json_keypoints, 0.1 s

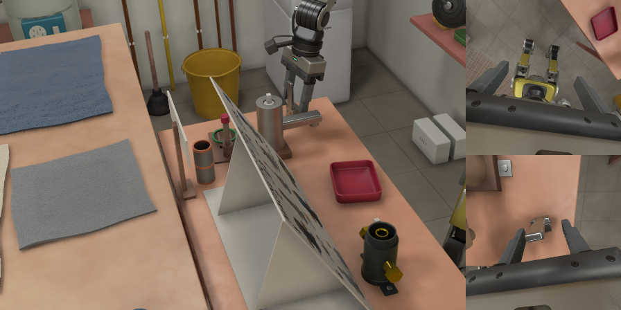R 267 -492 45, 21 -8 -97, -32 -95 1, 60. L 278 17 364, 0 0 -100, 0 -100 0, 110. Base. Camera 1273 350 855, -55 -59 -59, -69 72 -8
{"right": {"points": [241.6, -482.1, 161.8, 279.9, -454.0, 44.6, 254.1, -529.3, 45.2]}, "left": {"points": [277.9, 16.9, 484.0, 278.0, -48.1, 364.0, 278.2, 81.9, 364.0]}, "base": [0.0, 0.0, 0.000]}

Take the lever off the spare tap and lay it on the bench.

{"right": {"points": [263.7, -488.9, 166.9, 284.8, -454.4, 47.1, 259.0, -529.7, 47.3]}, "left": {"points": [278.2, 16.9, 483.9, 278.2, -48.0, 363.9, 278.4, 82.0, 363.9]}}
